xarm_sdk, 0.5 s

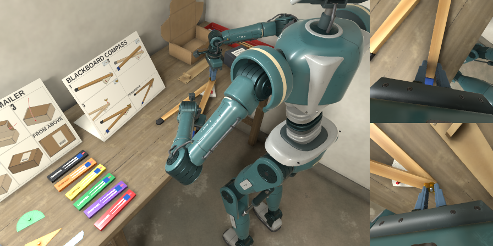R 499 -28 44, -1 1 -100, 93 -36 -1, 16. L 306 234 23, 26 -35 -90, -81 -59 -1, 22. Base. Camera -357 776 976, 54 -40 -74, -59 -80 0
right.set_servo_cartesian([499.1, -28.3, 44.2, -179.2, 0.0, 69.0])
right.set_gripper_position(125)
left.set_servo_cartesian([306.4, 233.6, 23.3, -179.5, -26.0, -54.2])
left.set_gripper_position(172)
base.move(0.0, 0.0, 0.0)

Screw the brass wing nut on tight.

right.set_servo_cartesian([499.7, -28.2, 43.2, -179.6, 0.8, 10.3])
right.set_gripper_position(3)
left.set_servo_cartesian([304.8, 234.9, 18.0, -179.9, -25.3, -53.9])
left.set_gripper_position(0)
base.move(-0.2, 0.1, 0.0)
